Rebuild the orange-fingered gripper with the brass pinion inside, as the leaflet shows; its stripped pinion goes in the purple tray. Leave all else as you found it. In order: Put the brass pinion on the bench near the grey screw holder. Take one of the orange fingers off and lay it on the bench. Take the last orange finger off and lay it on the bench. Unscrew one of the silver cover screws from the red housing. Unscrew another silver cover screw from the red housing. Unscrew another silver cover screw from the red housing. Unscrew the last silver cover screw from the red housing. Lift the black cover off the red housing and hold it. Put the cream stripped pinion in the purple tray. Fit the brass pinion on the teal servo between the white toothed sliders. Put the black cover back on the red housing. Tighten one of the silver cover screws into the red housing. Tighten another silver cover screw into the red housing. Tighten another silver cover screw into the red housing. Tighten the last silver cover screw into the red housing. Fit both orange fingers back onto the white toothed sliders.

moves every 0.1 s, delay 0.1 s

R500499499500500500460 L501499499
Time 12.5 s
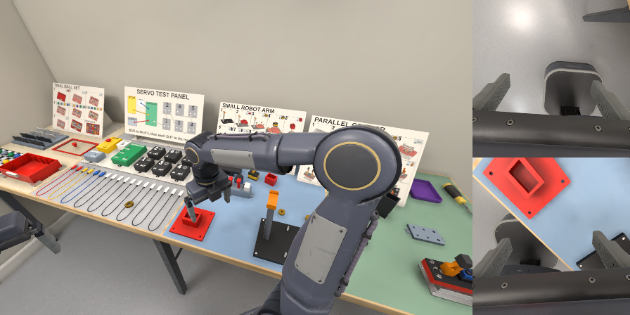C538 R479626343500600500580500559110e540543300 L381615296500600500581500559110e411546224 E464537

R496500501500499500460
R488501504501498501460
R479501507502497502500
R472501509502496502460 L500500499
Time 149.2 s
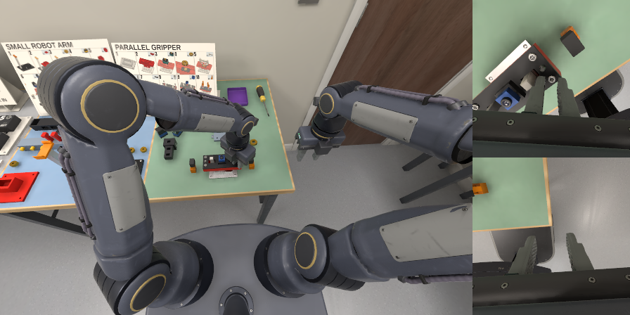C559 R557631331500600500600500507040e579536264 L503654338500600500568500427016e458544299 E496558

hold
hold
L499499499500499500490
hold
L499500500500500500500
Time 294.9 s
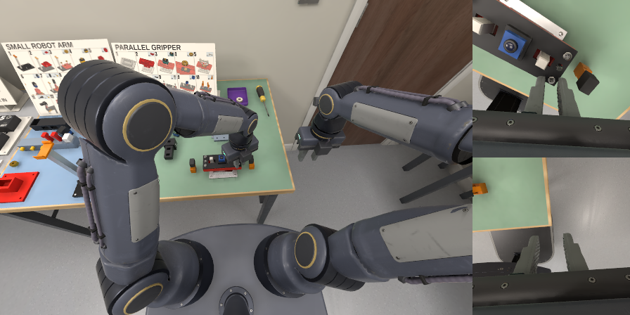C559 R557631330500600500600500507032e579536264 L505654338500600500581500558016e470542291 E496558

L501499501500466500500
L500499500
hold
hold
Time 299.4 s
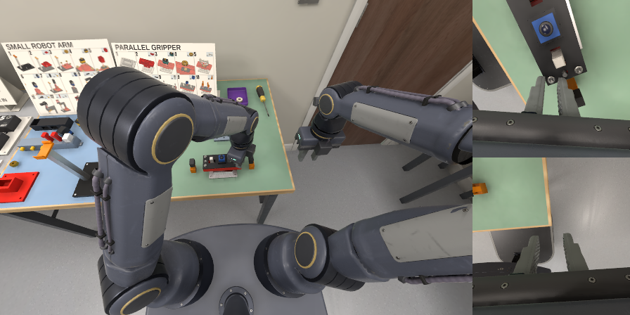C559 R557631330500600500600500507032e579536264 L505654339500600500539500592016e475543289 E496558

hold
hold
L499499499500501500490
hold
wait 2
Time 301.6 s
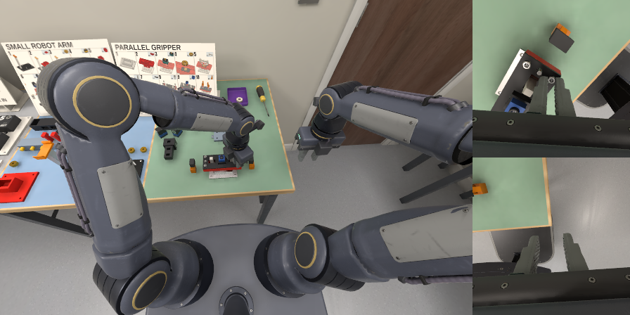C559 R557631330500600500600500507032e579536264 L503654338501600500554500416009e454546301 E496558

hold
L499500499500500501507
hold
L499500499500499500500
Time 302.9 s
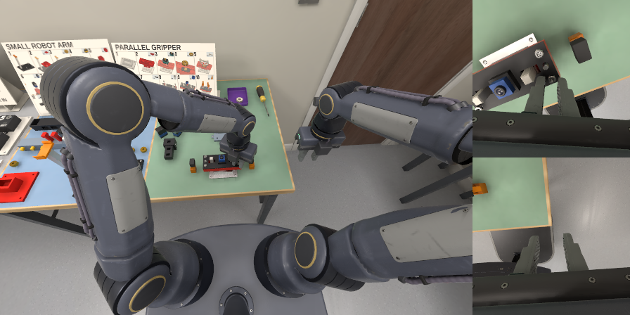C559 R557631330500600500600500507032e579536264 L503654338500600500594500467016e460544297 E496558

L502499500500441500500
L503499501500441500500
L502499501500442500500
L501499501500440500500
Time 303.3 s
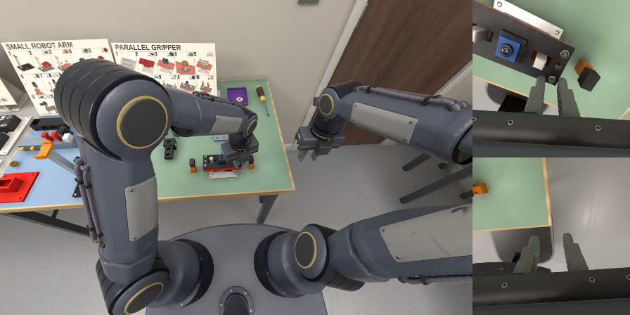C559 R557631330500600500600500507032e579536264 L505654338500600500587500549016e469543292 E496558

L501499501500454500500e520501489
L500500500500478500500
hold
hold
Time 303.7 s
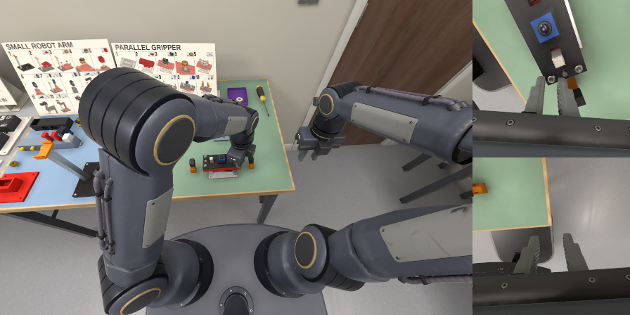C559 R557631330500600500600500507032e579536264 L505654339500600500540500591016e476543288 E496558

hold
L500499499501500500490
hold
L499499499
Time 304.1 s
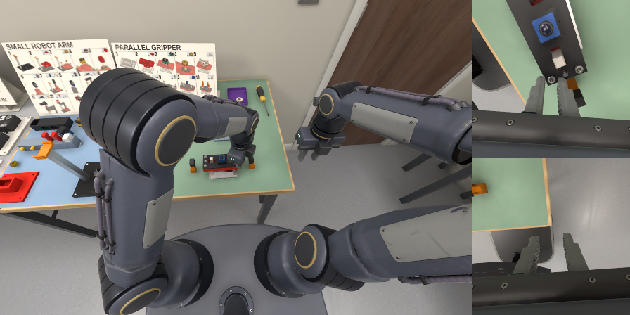C559 R557631330500600500600500507032e579536264 L505654339500600500540500592016e476543288 E496558

hold
hold
hold
L498499499500513500500
L498499498500536500500
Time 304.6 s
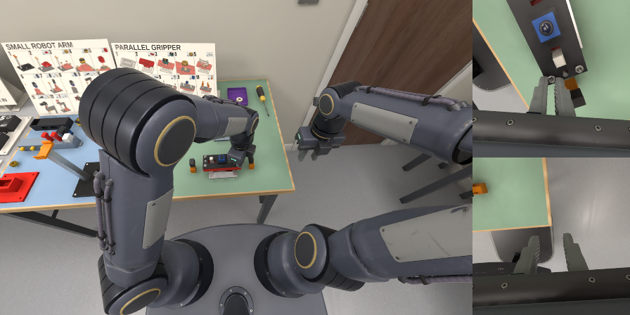C559 R557631330500600500600500507032e579536264 L505654339500600500542500591009e476543288 E496558

L497499497500553500500
L496499498500557500500
L496499498500558500500
L496499499500559500500
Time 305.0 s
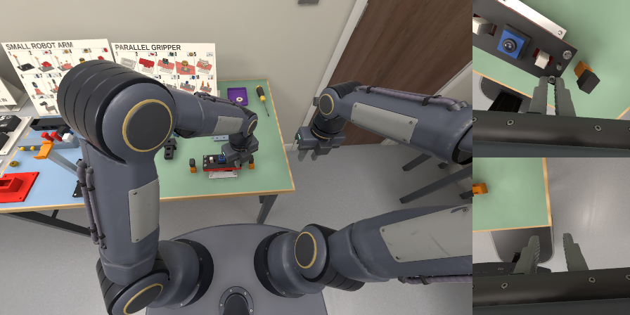C559 R557631330500600500600500507032e579536264 L504654338500600500593500537009e469542292 E496558

L496499500500558500500
L496499500500559500500
L497499501500559500500
L497499502501558500500
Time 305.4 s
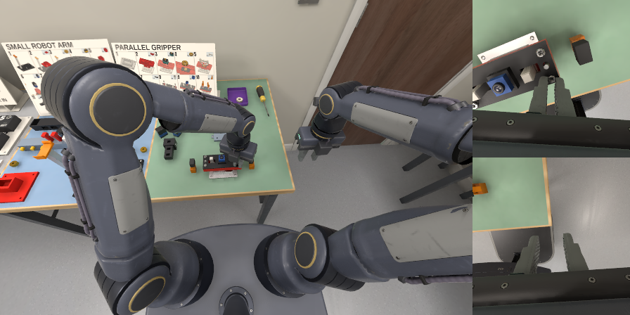C559 R557631330500600500600500507032e579536264 L503654338500600500588500453009e460544297 E496558

L498499501501546500500
L499499501500522500500
L500499500500505500500
hold
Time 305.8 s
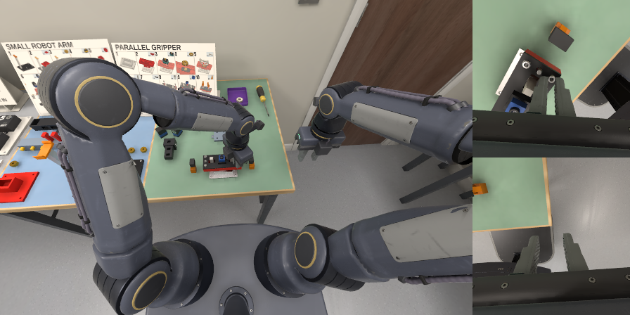C559 R557631330500600500600500507032e579536264 L503654338500600500553500415009e455545301 E496558

hold
L500499500500499500507
hold
hold
hold
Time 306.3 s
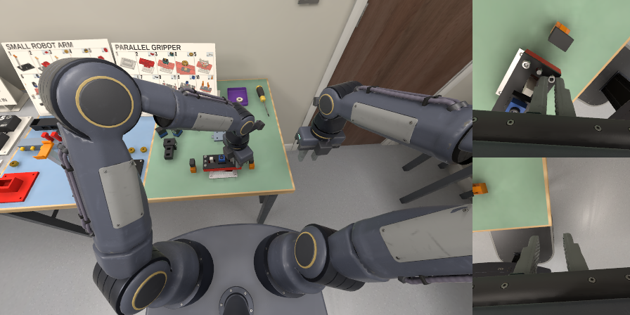C559 R557631330500600500600500507032e579536264 L503654338500600499553500415009e455546301 E496558

hold
hold
hold
hold
L500500498501487500500
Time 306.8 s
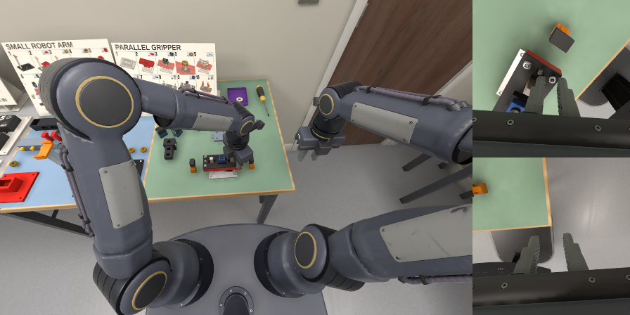C559 R557631330500600500600500507032e579536264 L503654339500600500553500415016e455546301 E496558

L501500497500464500500
L502499497500448500500
L502499497500443500500
L502500498500442500500
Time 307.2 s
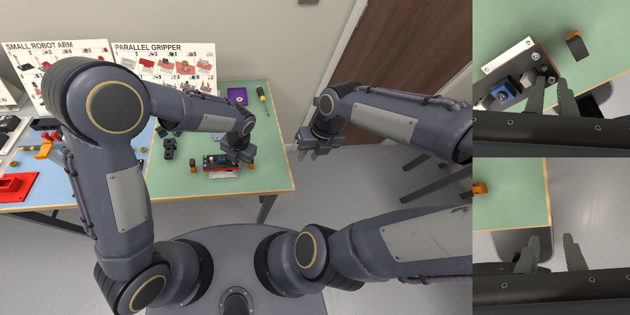C559 R557631330500600500600500507032e579536264 L503654338500600500590500456016e459544298 E496558

L502500499500441500500
L502499500500441500500
L502499500501442500500
L502499501501442500500
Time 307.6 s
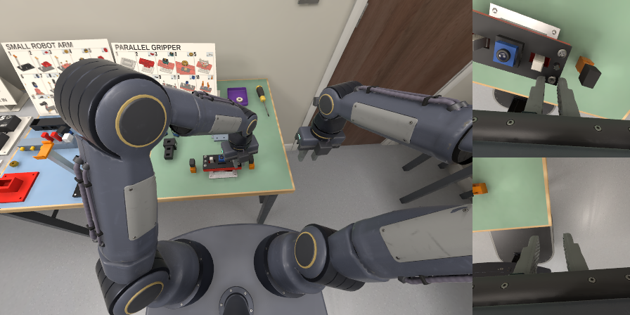C559 R557631330500600500600500507032e579536264 L504654338500600500592500540016e467543293 E496558

L502499501500441499500
L501499501500453499500
L500500500500477500500
hold
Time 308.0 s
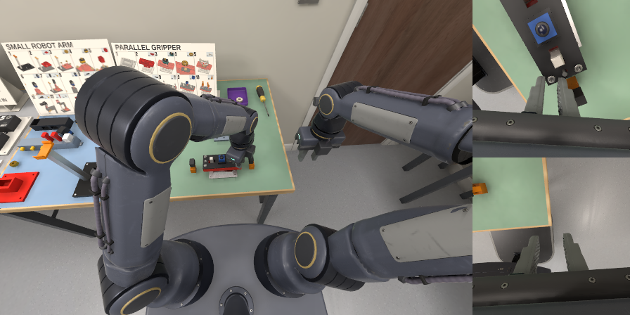C559 R557631330500600500600500507032e579536264 L505654339500600500541500591016e475543289 E496558

hold
hold
L499499499500500500490
hold
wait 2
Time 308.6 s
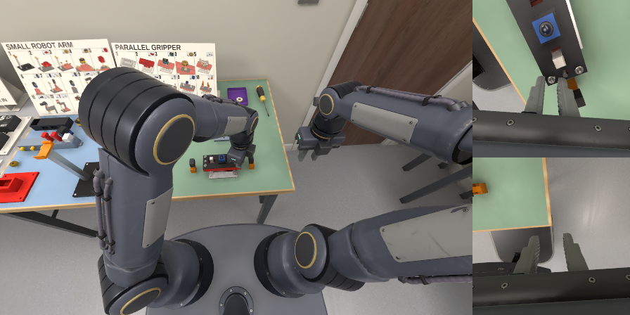C559 R557631330500600500600500507032e579536264 L505654339500600500540500592011e476543288 E496558

hold
hold
L499499498501513500500
L499499497501536500500
L498499497500553500500
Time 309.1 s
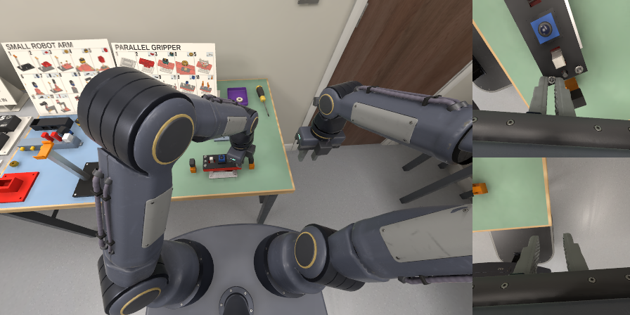C559 R557631330500600500600500507032e579536264 L505654339500600500546500589009e475543289 E496558

L497499497499557500500
L497499498500558500500
L497499498500558500500
L497499499500559500500
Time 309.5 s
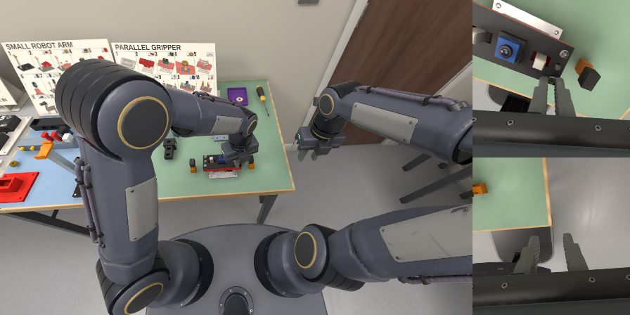C559 R557631330500600500600500507032e579536264 L504654338500600500596500528009e467543293 E496558

L497499499500559500500
L497499500500559500500
L497499501500559500500
L498499501500545500500
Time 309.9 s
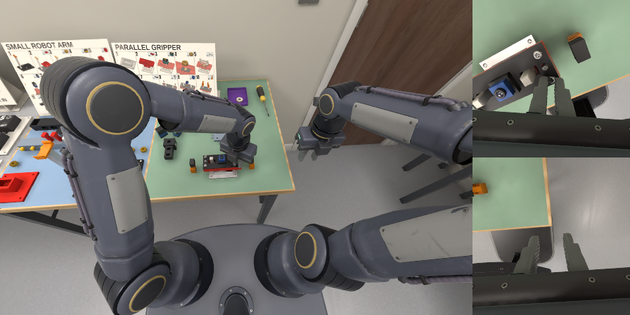C559 R557631330500600500600500507032e579536264 L503654338500600500583500444009e458544298 E496558

L499499500500523500500
hold
hold
L499499499500499500507
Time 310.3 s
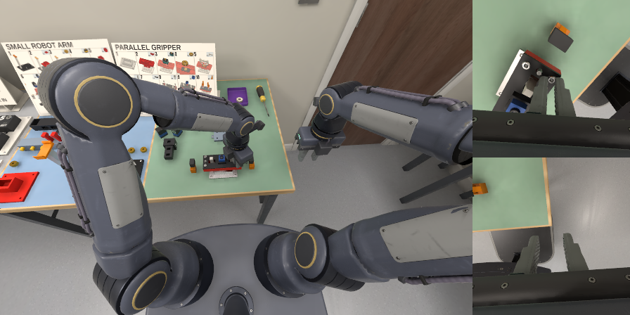C559 R557631330500600500600500507032e579536264 L503654338500600500553500415009e455546301 E496558

hold
hold
hold
hold
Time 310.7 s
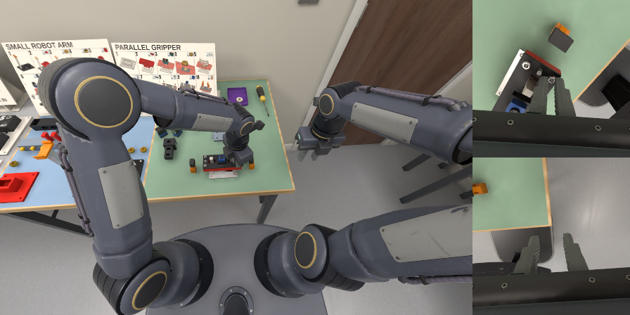C559 R557631330500600500600500507032e579536264 L503654338500600500553500415015e455546301 E496558

hold
L500500499500496500500
L501500498500476500500
L502499497500455500500
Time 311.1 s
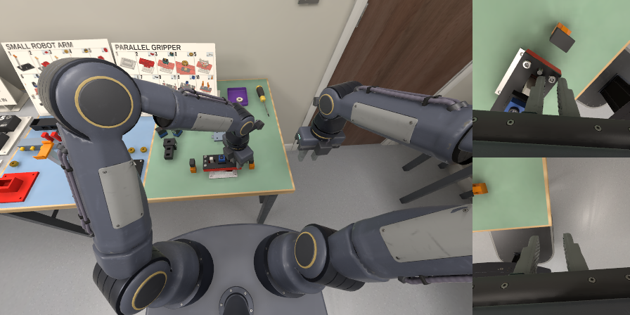C559 R557631330500600500600500507032e579536264 L503654338500600500558500419016e455545301 E496558

L502499497500444500500
L502499498500440500500
L502500499500441500500
L502500499500442500500
